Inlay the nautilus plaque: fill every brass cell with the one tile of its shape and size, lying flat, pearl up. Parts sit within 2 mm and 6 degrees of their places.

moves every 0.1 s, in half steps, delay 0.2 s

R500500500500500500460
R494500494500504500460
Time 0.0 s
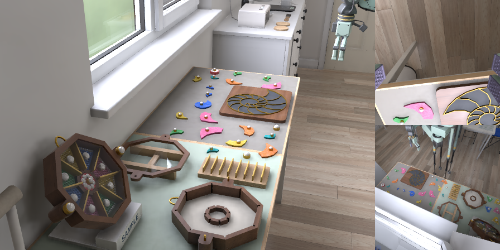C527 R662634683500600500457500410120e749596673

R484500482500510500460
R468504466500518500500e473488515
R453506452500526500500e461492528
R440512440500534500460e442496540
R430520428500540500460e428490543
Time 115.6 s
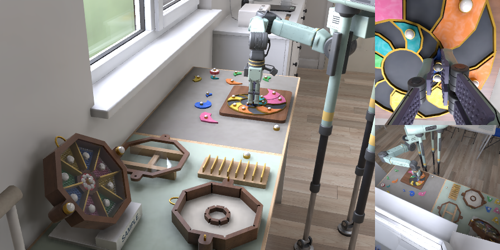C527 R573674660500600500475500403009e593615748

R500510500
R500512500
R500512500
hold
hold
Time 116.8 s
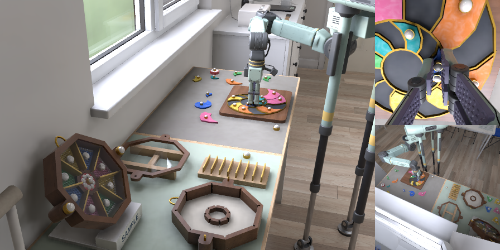C527 R573673660500600500475500403009e593614748

R500504500
R500508500
R502510499
R502510499
R500510500
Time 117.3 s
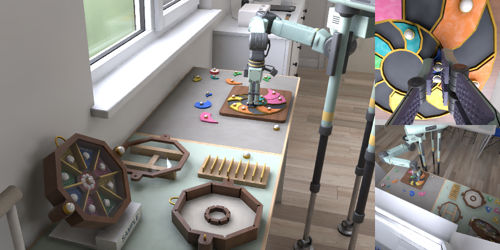C527 R573674660500600500475500403009e593615748

R498510501
hold
R501502502
hold
hold
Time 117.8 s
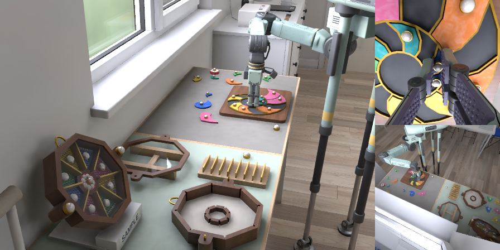C527 R573676660500600500475500403009e593616748

R500502500
R500502500500500500510
R500502500500500500507
hold
hold
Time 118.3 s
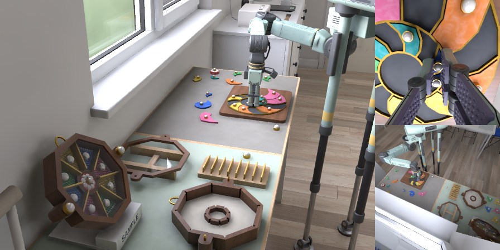C527 R573676660500600500475500403012e593616748

hold
hold
R500484500
R496468501500502500514
R483460514500512500500
R466460530500524500500e514486518
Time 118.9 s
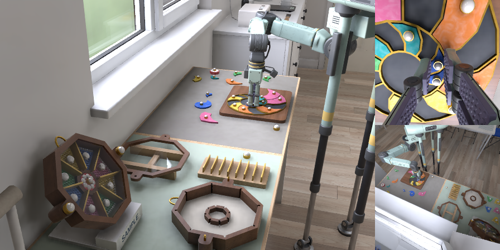C527 R572673661500600500475500403016e593614748

R443468550500542500500e519492525
R424478565500556500500
R417490569500560500500
R415496574500560500500
R418500571500560500500
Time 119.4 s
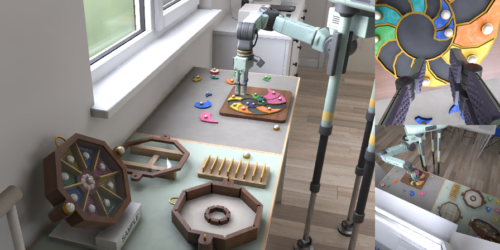C527 R555665676500600500435500424030e598611754

R415504574502562499500
R418512571503560501500
R419520568501558502500
R434528555501548502500
R447534545501538502500
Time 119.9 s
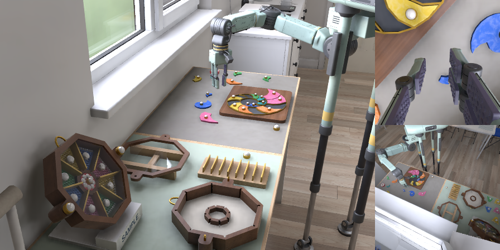C527 R535667693501600500406501465030e599612756

R466532526501524502500
R483526512501512502500
R495516504
hold
hold
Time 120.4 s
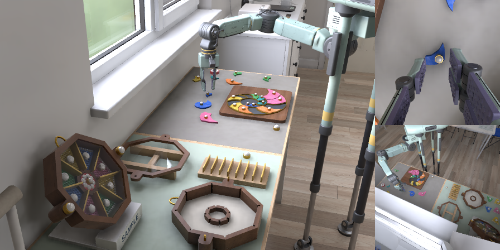C527 R527675700500600500401500485030e598615756

hold
hold
R499500498
hold
R499500498
hold
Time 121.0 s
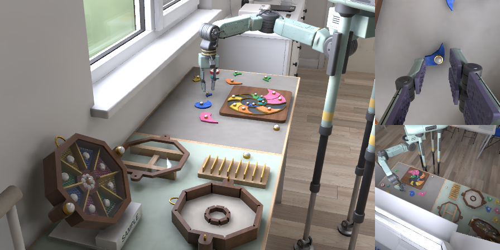C527 R527675700500600500401500484030e598615756

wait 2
R500510500500502500500
R499520498
R499522498
R500518500
R500512500
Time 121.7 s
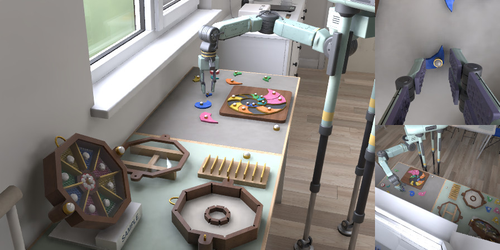C527 R527678700500600500401500485030e598617756

R500508500
hold
hold
R500500500500500500470
hold
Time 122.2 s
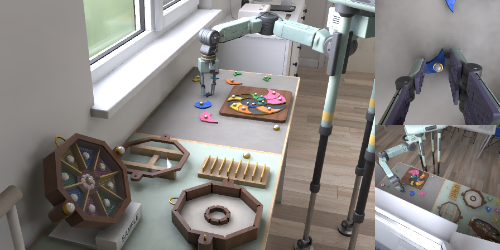C527 R527680700500600500401500485030e598618756

hold
hold
hold
hold
hold
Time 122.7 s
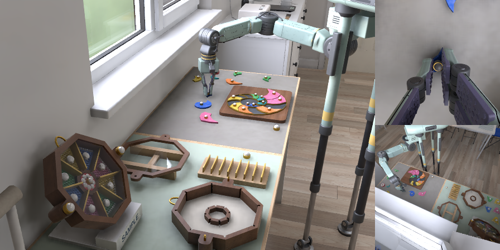C527 R527680700500600500401500485010e598618756

hold
hold
hold
R500484500
R500464500
